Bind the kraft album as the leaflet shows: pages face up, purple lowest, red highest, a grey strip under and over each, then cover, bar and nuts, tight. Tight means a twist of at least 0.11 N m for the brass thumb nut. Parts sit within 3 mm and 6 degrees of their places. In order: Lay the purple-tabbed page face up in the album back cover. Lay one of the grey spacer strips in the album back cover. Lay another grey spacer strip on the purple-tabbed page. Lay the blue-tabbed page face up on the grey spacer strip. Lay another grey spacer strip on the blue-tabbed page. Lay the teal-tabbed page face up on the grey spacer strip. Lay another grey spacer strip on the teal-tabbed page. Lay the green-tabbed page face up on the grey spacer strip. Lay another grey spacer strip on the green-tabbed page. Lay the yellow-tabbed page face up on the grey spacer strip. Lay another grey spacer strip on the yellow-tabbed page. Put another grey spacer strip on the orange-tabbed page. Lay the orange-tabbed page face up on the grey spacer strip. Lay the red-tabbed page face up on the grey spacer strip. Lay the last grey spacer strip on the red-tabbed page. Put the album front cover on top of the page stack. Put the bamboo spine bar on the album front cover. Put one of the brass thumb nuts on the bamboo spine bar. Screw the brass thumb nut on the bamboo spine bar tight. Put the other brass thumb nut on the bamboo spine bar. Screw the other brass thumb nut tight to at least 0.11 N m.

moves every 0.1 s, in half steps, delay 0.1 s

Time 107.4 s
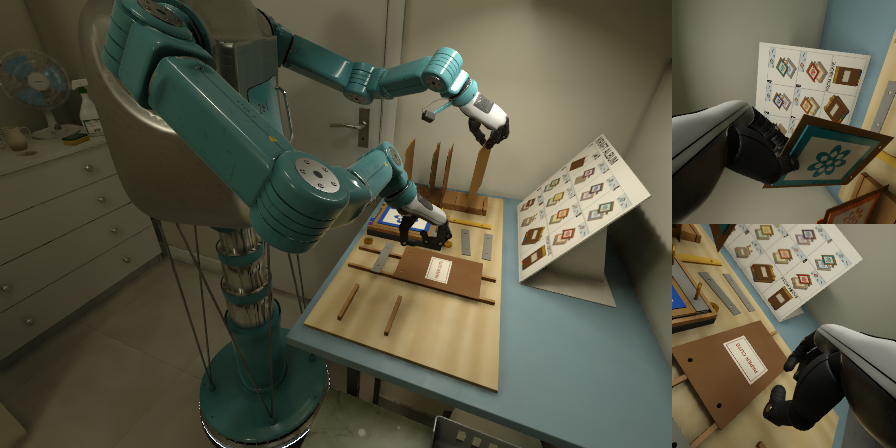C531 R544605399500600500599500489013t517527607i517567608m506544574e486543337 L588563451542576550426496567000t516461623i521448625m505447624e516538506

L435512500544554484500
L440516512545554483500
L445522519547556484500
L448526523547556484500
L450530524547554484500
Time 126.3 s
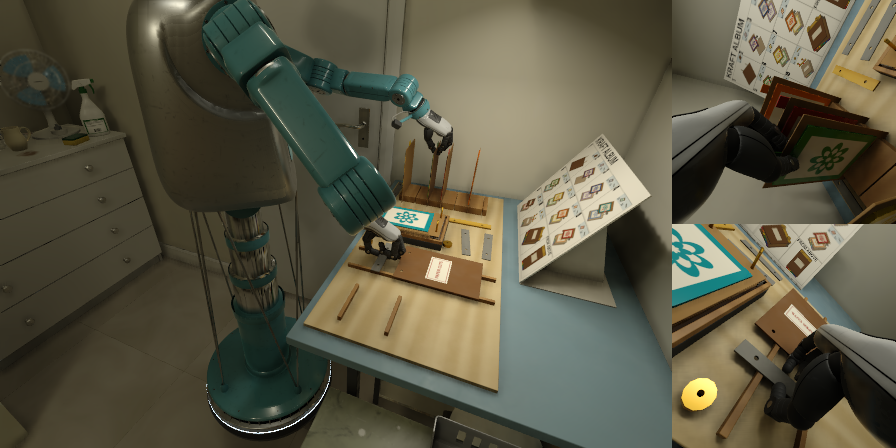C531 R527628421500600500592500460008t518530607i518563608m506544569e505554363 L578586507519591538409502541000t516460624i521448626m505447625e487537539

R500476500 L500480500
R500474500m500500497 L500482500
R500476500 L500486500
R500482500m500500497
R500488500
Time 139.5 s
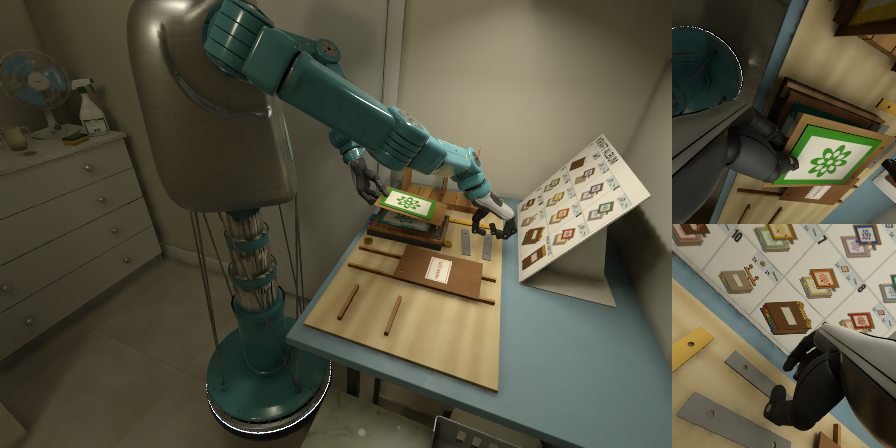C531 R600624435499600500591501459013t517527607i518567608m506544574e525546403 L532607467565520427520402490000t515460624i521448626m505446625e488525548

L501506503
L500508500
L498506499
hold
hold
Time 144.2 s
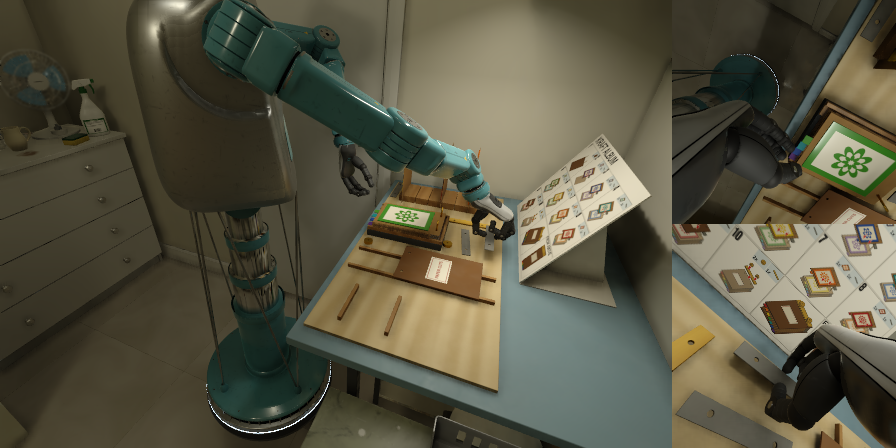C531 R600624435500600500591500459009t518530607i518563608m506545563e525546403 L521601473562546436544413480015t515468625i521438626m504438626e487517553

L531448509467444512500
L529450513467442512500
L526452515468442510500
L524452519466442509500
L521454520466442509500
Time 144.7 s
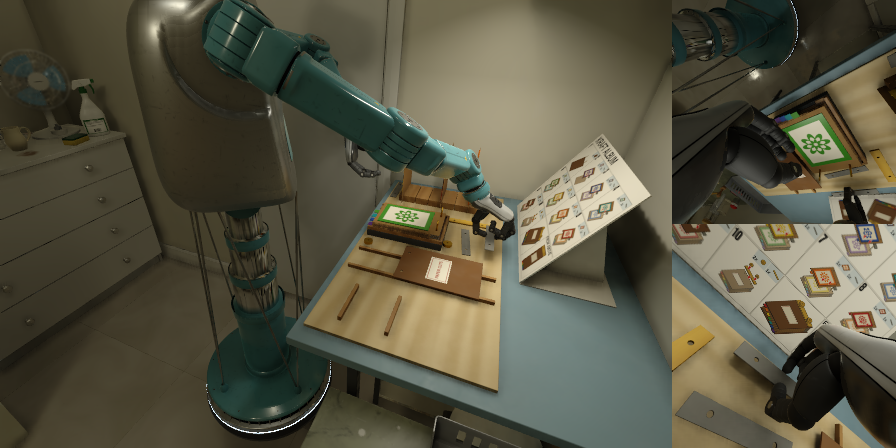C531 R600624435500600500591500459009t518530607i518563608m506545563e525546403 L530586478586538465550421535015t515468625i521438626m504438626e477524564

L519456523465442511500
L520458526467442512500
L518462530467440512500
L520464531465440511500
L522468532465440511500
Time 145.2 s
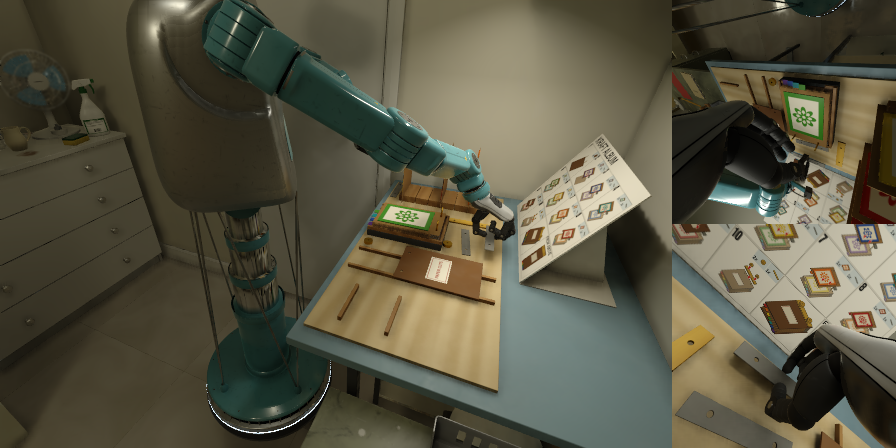C531 R600624435500600500591500459009t518530607i518563608m506545563e525546403 L535575486590543501526443578015t515468625i521438626m504438626e470532567

L524470532465440511500
L528474533467438512500
L530478533467438512500
L532482534465440511500
L534486535465440511500
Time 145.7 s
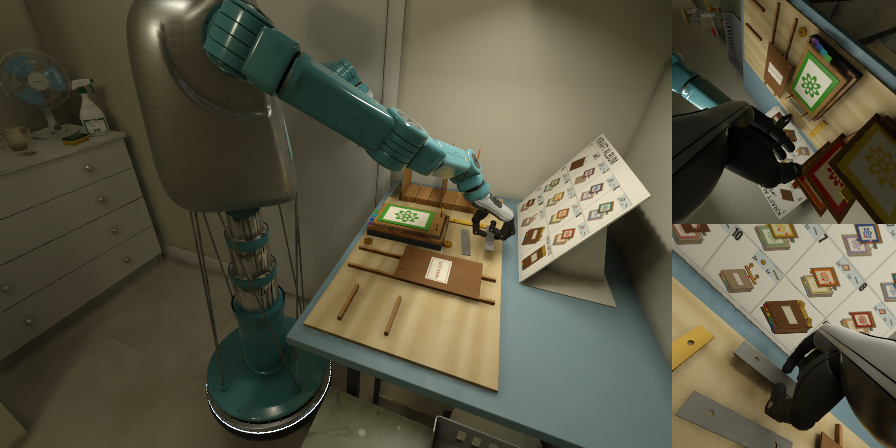C531 R600624435500600500591500459009t518530607i518563608m506545563e525546403 L542569496575558532482471594015t515468625i521438626m504438626e469539565

L537490537465438511500
L537494537467438512500
L539494538467440512500
L538496540467440512500
L539496542468440510500
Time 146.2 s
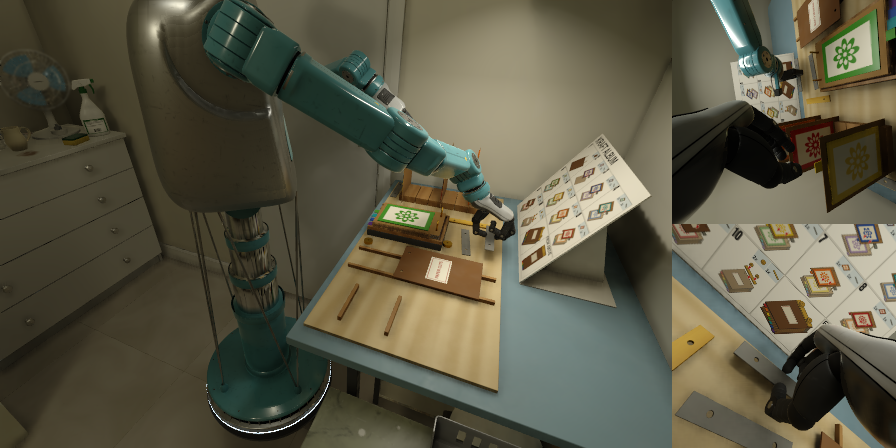C531 R600624435500600500591500459009t518530607i518563608m506545563e525546403 L550567506545577545436493576015t515468625i521438626m504438626e472543559

L537502542468442510500
L536510539470448510500
L527528530478460507500
L514546516489478503500
L503550504
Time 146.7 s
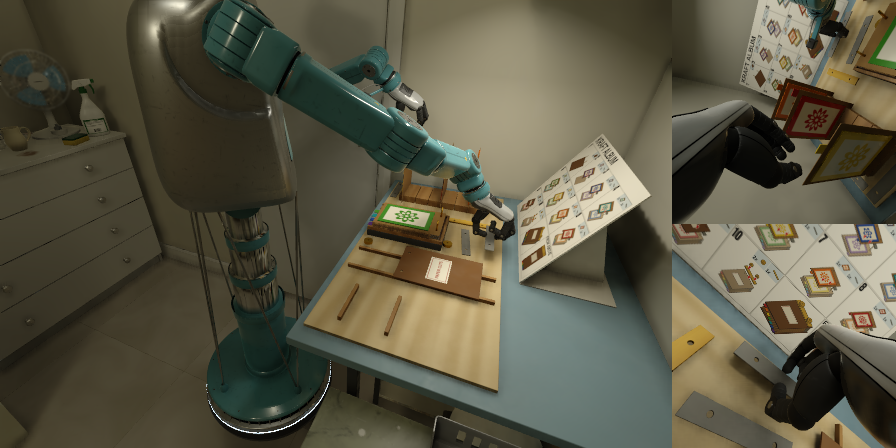C531 R600624435500600500591500459009t518530607i518563608m506545563e525546403 L558572515519590538409501542015t515468625i521438626m504438626e474546553

L500538500
L500520500
L500508500
hold
hold
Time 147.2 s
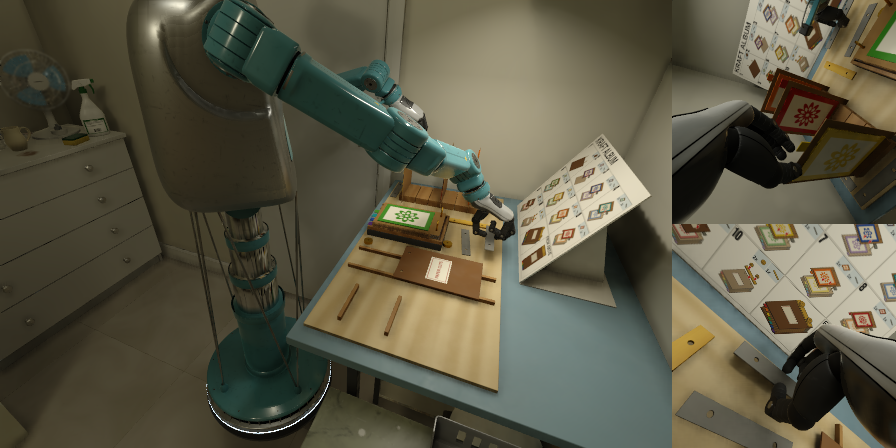C531 R600624435500600500591500459009t518530607i518563608m506545563e525546403 L558578516518591538409501541015t515468625i521438626m504438626e472548552

R500490500 L500510500
R497478501 L500520500
R488462505 L500526500500502500500
R472452515 L498526499e494504504
R445456528500502500500 L499526502
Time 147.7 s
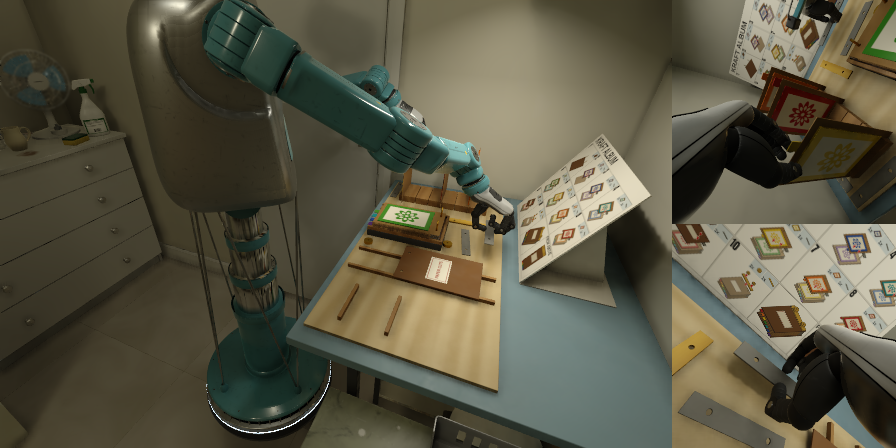C531 R598618436500600500591500459009t518530607i518563608m506545563e526545399 L558582516519591538409501541015t515468625i521438626m504438626e471550552

R416466540 L499522502
R401472548500502500500e493506474 L500516500
R401474548502502501500e495506488 L500510500
R413482543e494508499
R431490534 L500502500
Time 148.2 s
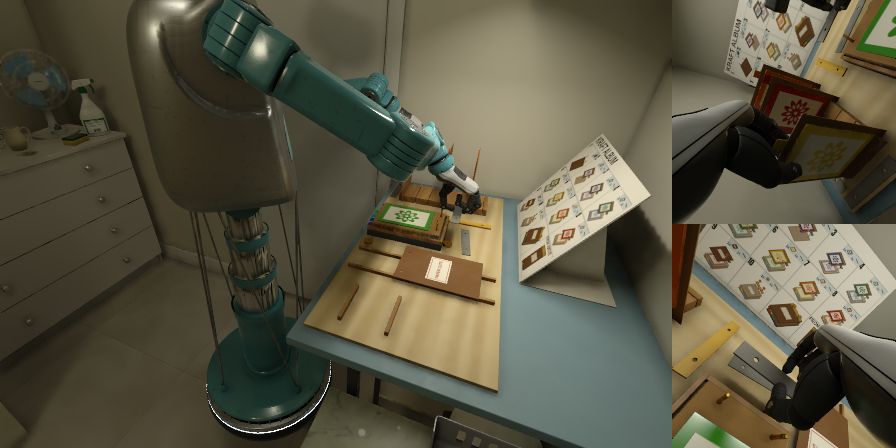C531 R577609447501600501590500457009t518530607i518563608m506545563e525545391 L558587516519591538409501542015t515468625i521438626m504438626e470551552

R458504521
R482516509
R495514502500502500500
hold
R500500500500500500500
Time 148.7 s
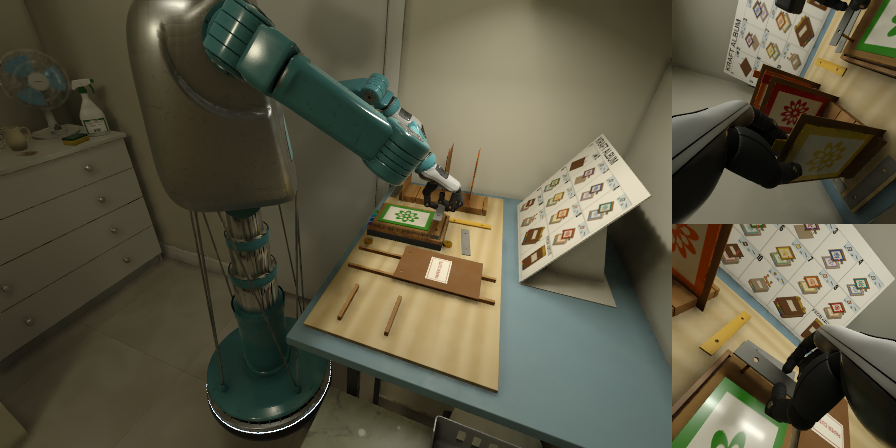C531 R569611450501600501590500457009t518530607i518563608m506545563e523548392 L558587516519591538409501542015t515468625i521438626m504438626e470551552

hold
R502500501
R502502501 L503500499t500494500i500506500m500505500
R502508501501498498500 L505500498
R501512498 Lt500494500i500506500m500506500
R499510497 Lt500495500i500506500m500506500
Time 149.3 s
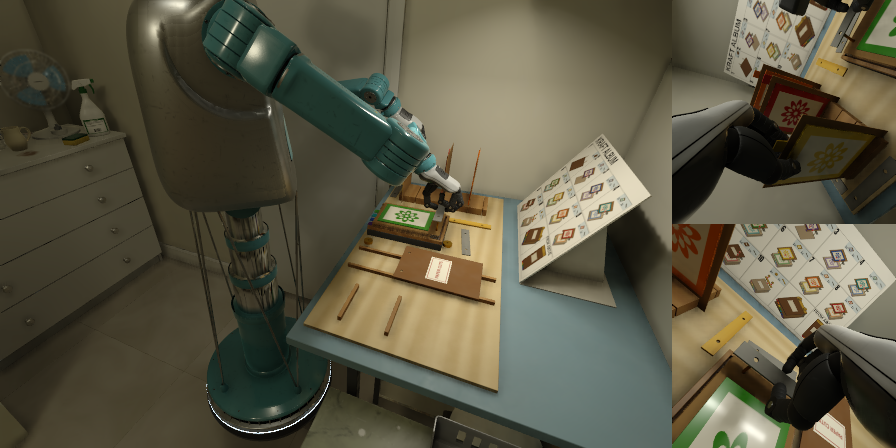C531 R569612450501600501591499458009t518530607i518563608m506545563e523548392 L558587516519591538409501541004t515463625i521443626m504443626e471550552

R498508499 L501500498t500495500i500506500m500506500
R500506500 Lt500492497i499505497m500503498
R500506500 Lt503476489i498514492m500506495
R500504500 Lt505463479i498522487m501511492
R500506500 L500496500t506461477i499526486m501513493
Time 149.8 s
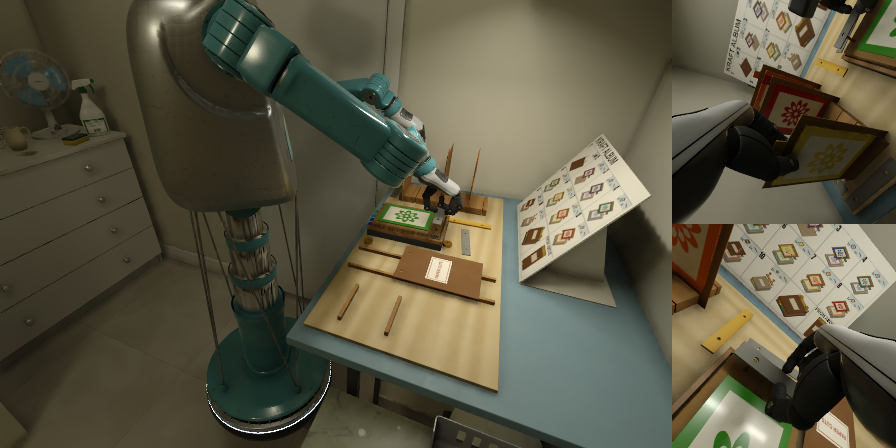C531 R569614450501600501591499457009t518530607i518563608m506545563e522549393 L559587515519591538409501542000t515460624i520446625m504446625e471550552

R500508500 L500490500t506463478
R500508500 L500484500m499514493
L500480500
L500480500
L500484500
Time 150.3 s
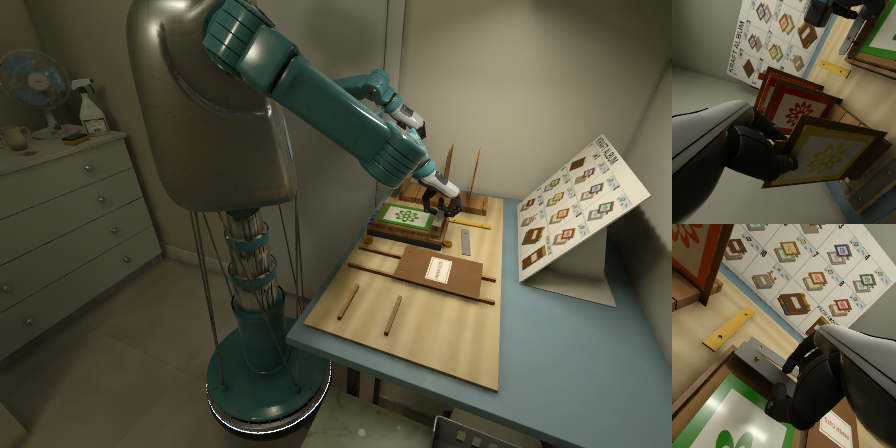C531 R569615450501600501591499458009t518530607i518563608m506545563e522549393 L559584515519591538409502542000t515459624i520447625m501446625e471550552

L500490500
hold
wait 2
R500502500
R500506500
R500512500
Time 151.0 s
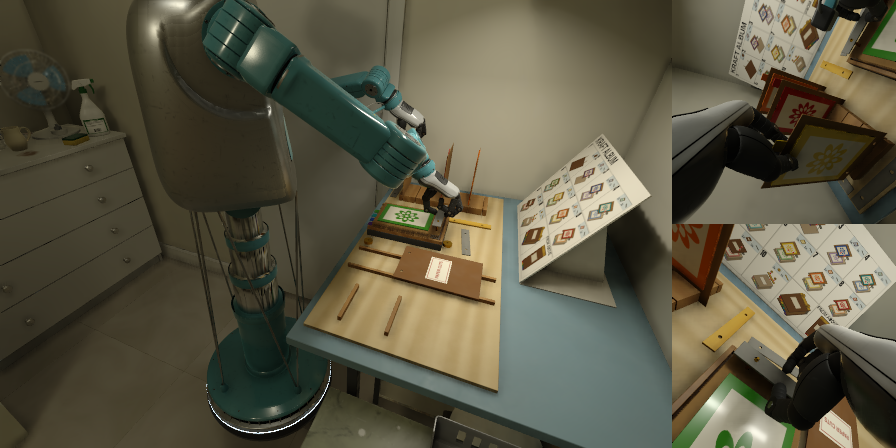C531 R569615450501600501591499457009t518530607i518563608m506545563e522550393 L559582515519591538409502542000t515459624i520447625m501446625e472549552

R500516500
R499518502
R497518501
R498514499 Lt505463478m504514492
R500510500
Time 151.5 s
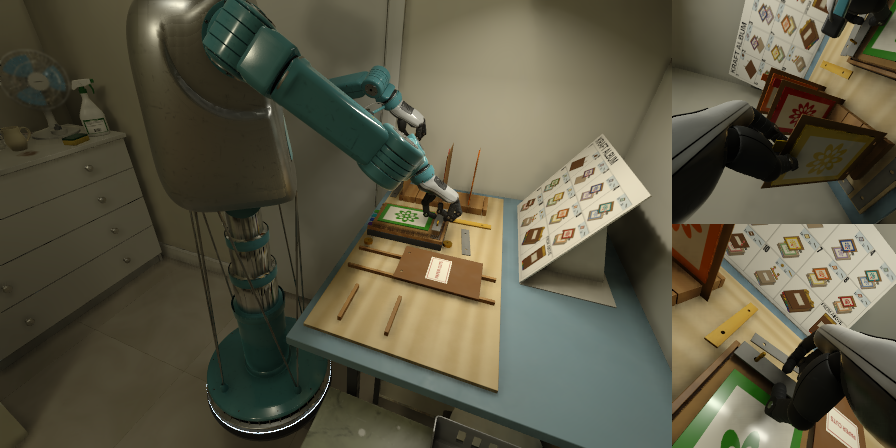C531 R569619450501600501591499458009t518530607i518563608m506545563e521551394 L559582515519591538409502542000t515459624i520447625m501446625e472549552

hold
R500502500
hold
hold
Rt500502499i500498499
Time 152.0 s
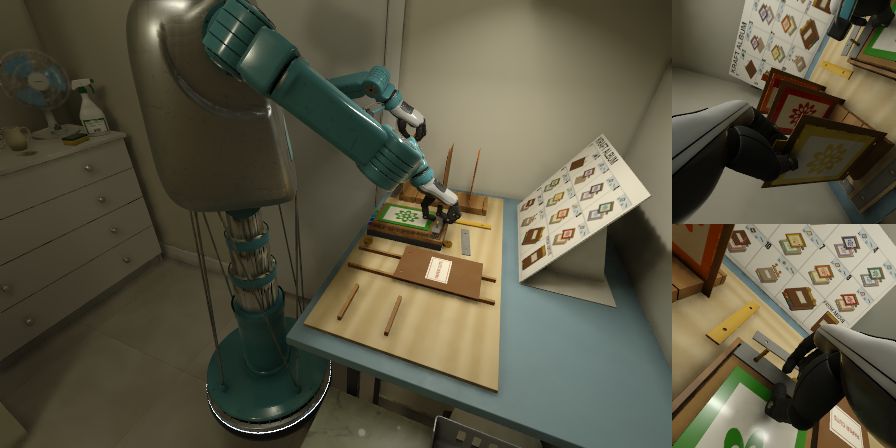C531 R569620450501600501591499458009t518530607i518563608m506545563e521552394 L559582515519591538409502542000t515459624i520447625m503446625e472549552

Rt499500500i500499500
Rt500499500i500501500
Rt500498500i500502500
Rt500497500i500503500
Ri500503500m500499504
Rm500500506
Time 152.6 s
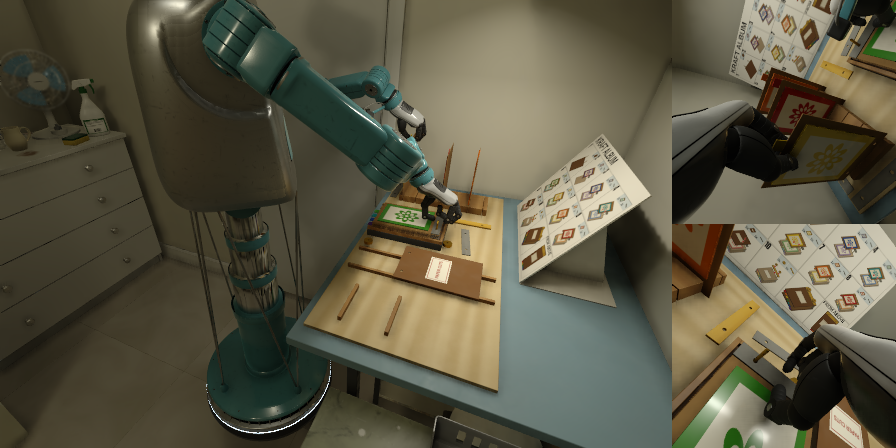C531 R569620450501600501591499458013t517527607i518566608m506544564e521552394 L559582515519591538409502542000t515459624i520447625m503446625e472549552

Rm500500506
Rm500500506
Rm500499505
R500496500 L497498496
R500488500m500500502 L495496488
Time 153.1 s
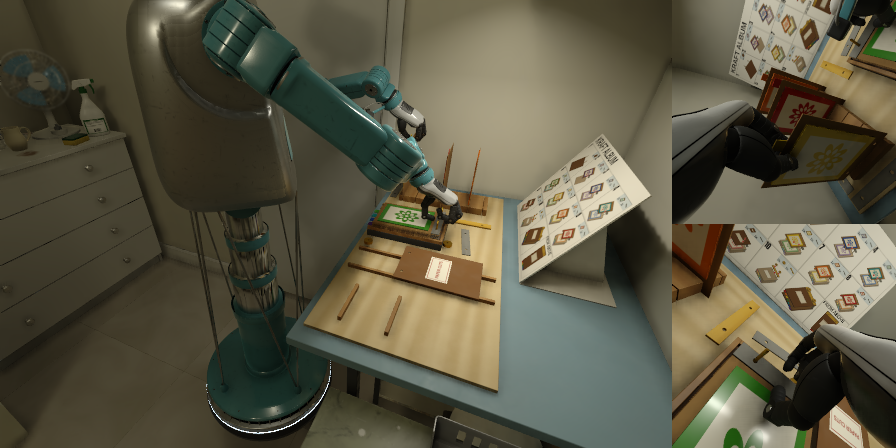C531 R569620450501600501591499458013t517527607i518567608m506543573e521551394 L558582515519591538409502542000t515459624i520447625m503446625e472549552

R500474500 L489490474
R498458499e514480487 L483484460
R499446493500490500500 L475472444
R502440483500476500500 L469458430
R500440473499464502500 L465444419
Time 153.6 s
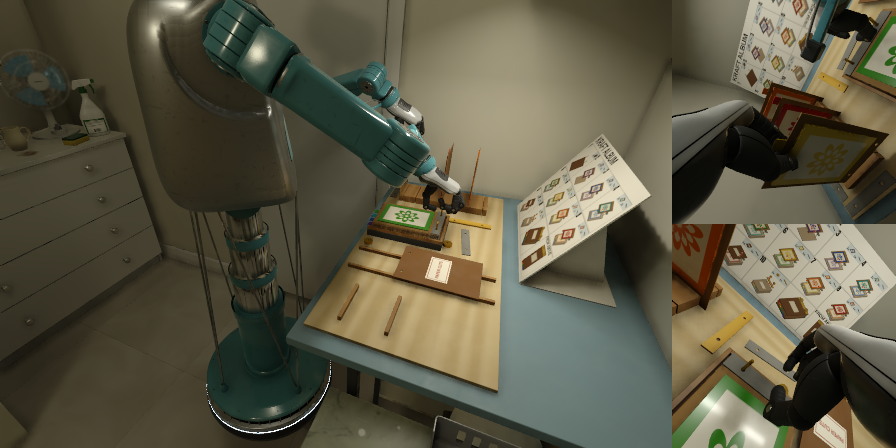C531 R569611449502600501592499462013t517527607i518567608m506544574e523548391 L554577506519591538409502542000t515459624i520446625m503446625e474550549

R502438465499456502500 L462436416
R501440462499452502500 L462434416502502501500
R501438462500450500500 L462436416505506498500
R500440464499452502500e493446427 L463450418514518494500
R501444467499456502500e491444435 L466468426526534489500
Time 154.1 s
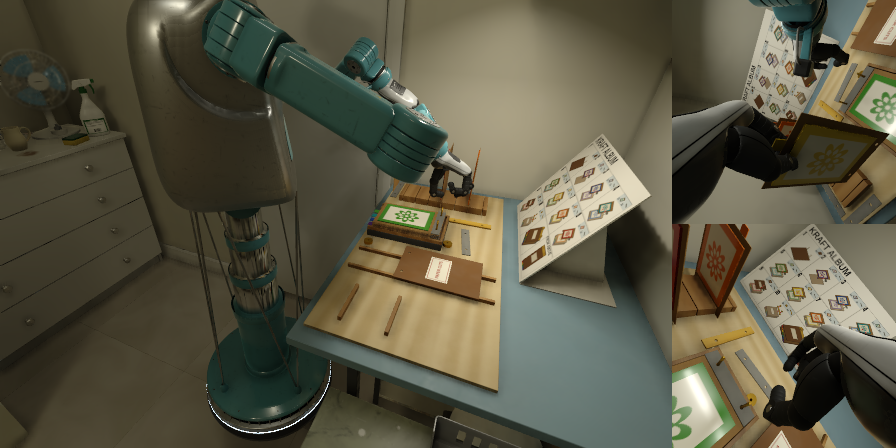C531 R570593439501600501600499506013t517527607i518567608m506544574e523534368 L544560482523588541412502547000t515459624i520446625m503446625e484545535

R501454471499460502500 L469486437536546487500t504464478
R501466476500466500500 L474498446541552485500
R502482483500478500500 L479504453542554483500e514472503
R500502491500490500500 L482510461542556483500
R501512498 L485518472545558483500
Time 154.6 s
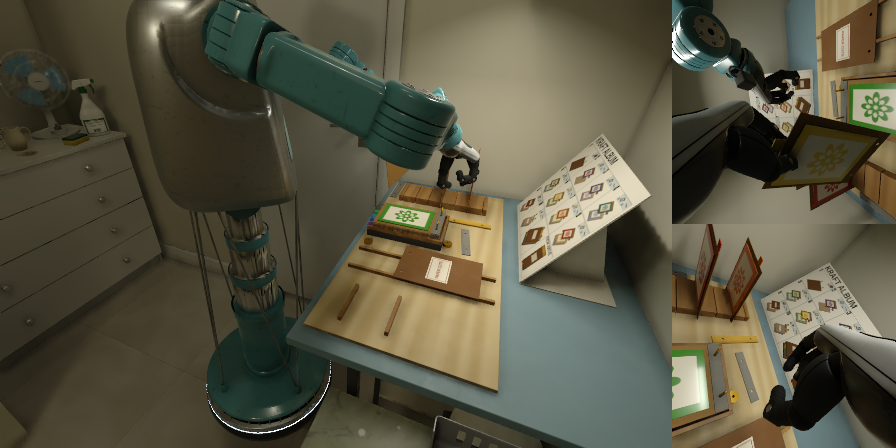C531 R570586434500600500595500531013t517527607i518567608m506544574e520527358 L538558468556565551441489580000t515459623i520446625m503446625e488539533

L487524477545558483500
L489528481545558483500
L489532486545558483500
L491536491545558483500
L492538494542556483500
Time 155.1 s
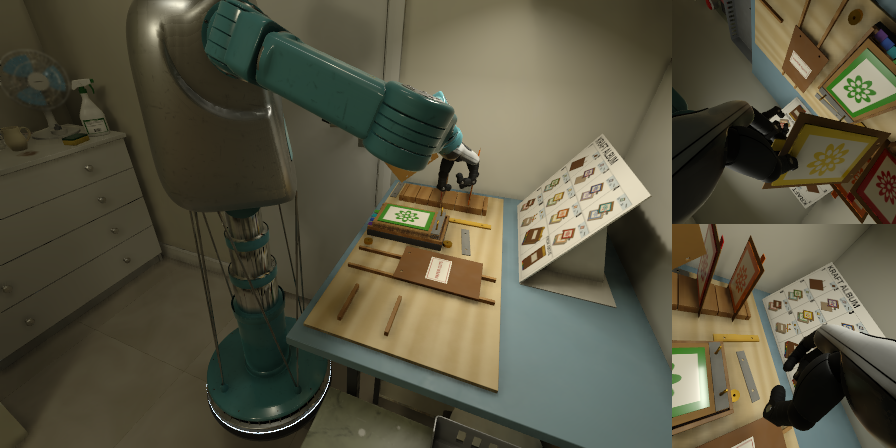C531 R570587434500600500595500531013t517527607i518567608m506544574e520527358 L537565463588535533483459590000t515459623i520446625m503446625e488533539

L493542496542556483500e503466529
L494546499544556484500
L494546504544556484500
L496546507542556483500
L496548512542556483500e496474521
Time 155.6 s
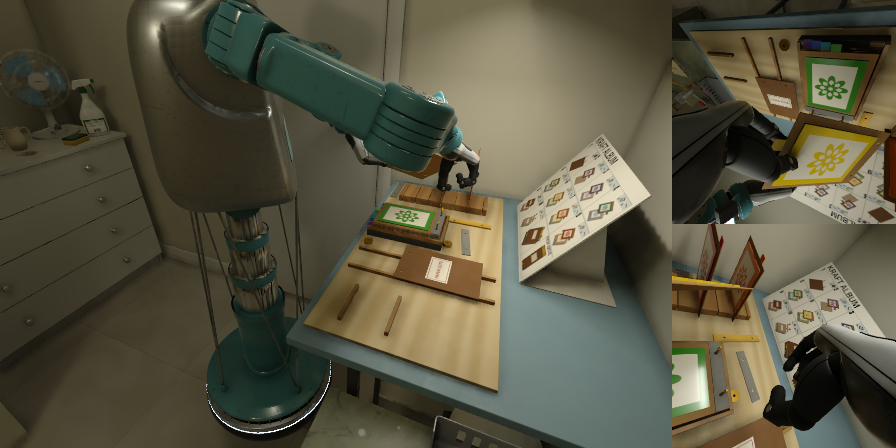C531 R570587434500600500595500531013t517527607i518567608m506544574e520528358 L535575462599516498512430570000t515459623i520446625m503446625e489527544

L496548512542554483500e497476519
L497548514542552483500t503464479i498526485e502474510
L497548514542552483500e504476506
L498548517539550486500e503480504
L500546518536546487500e501488503
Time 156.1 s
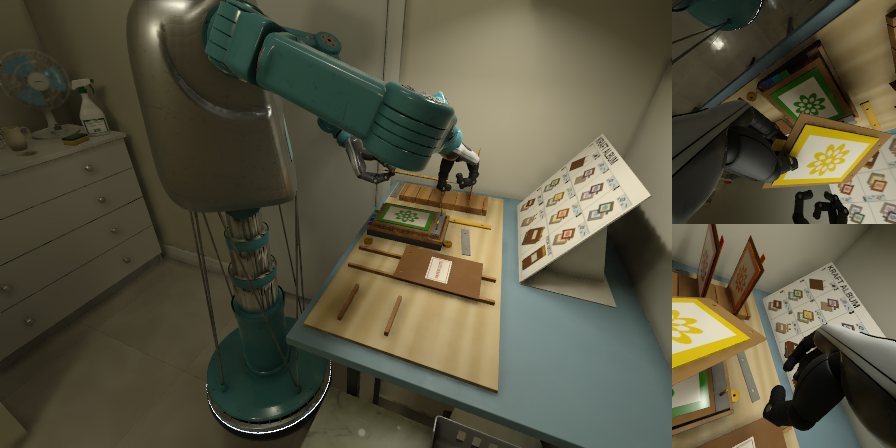C531 R570587434500600500595500531013t517527607i518567608m506544574e520528358 L534587463589510456524408529000t515459623i521447625m503446625e489520548

L498544517533542488500e500496500
L499544515531538487500e501502498
L498540513526534489500e502504496
L499532511522528491500e503502495
L500522509516520495500e502500496
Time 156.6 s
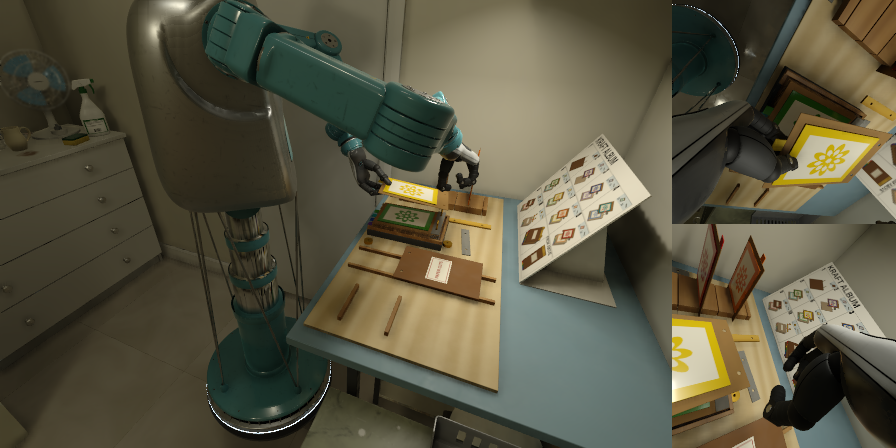C531 R570587434500600500595500531013t517527607i518567608m506544574e520528358 L533598466571516431518402495000t515459623i521447625m503446625e489520548

L500514504511512497500e500504496
L501508503505506498500e501500498
L500504500
hold
L500500500501500498500
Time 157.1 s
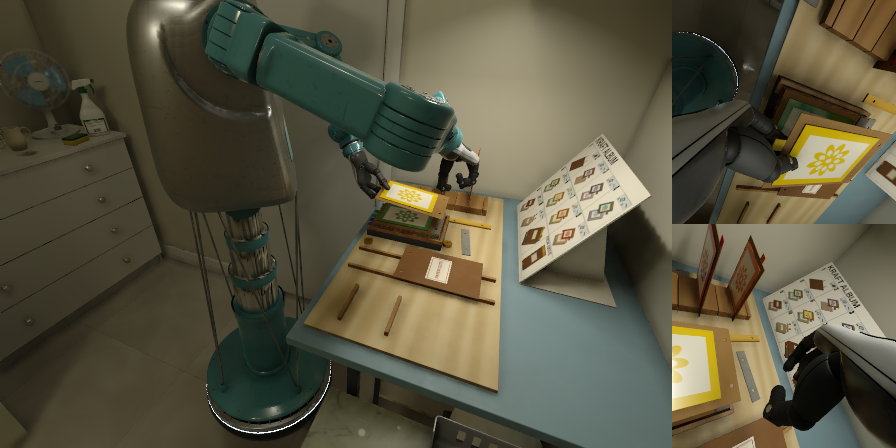C531 R570587434500600500595500531013t517527607i518567608m506544574e520528358 L533601467565520427515402487000t515459623i521447625m503446625e489520548

hold
hold
L500506500497502505500
L500514500495502506500
L501514503495500504500e492518507
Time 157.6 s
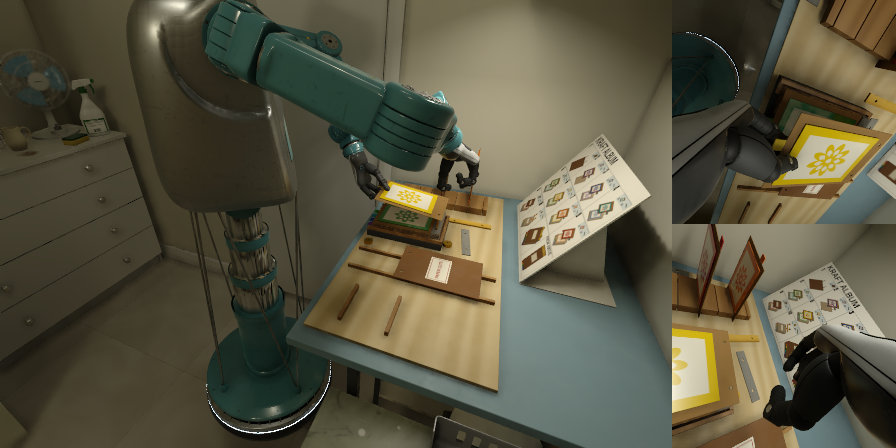C531 R570587434500600500595500531013t517527607i518567608m506544574e520528358 L533602467564520426517402488000t515459623i521447625m503446625e489520547

L499510502e491518509
L500506500e494514504
L501506498
L500506500
L498506499
